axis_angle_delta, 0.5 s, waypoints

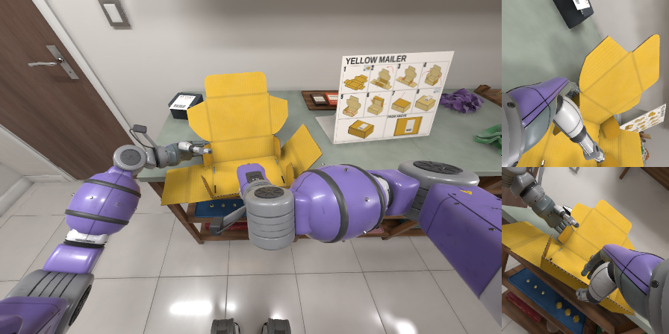R 405 12 925, 24 4 -97, 96 17 24, 28, tips 15 27 124, 21 69 125, 4 70 125, -13 69 122. L 556 124 942, 7 -100 -4, -83 -8 56, 96, tips 15 18 120, 21 -112 121, 4 -113 122, -13 -113 118. Base. Head 0 50. Camera 161 0 1316, 64 0 -77, 0 -100 0

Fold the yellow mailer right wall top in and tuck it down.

right position: 0.2 0.1 -1.2; rotation: 0.30 -0.95 -0.01 1.5; gripper: 1.6; thumb: 0.0 0.5 0.0; index: 0.0 -0.5 0.0; middle: 0.0 -0.5 0.0; ring: 0.0 -0.3 0.0
left position: 0.0 0.0 -0.1; thumb: 0.0 0.0 0.0; index: 0.0 0.0 0.0; middle: 0.0 0.0 0.0; ring: 0.0 0.0 0.0
base: 0.0 0.0 0.0
head: -0.3 -0.1
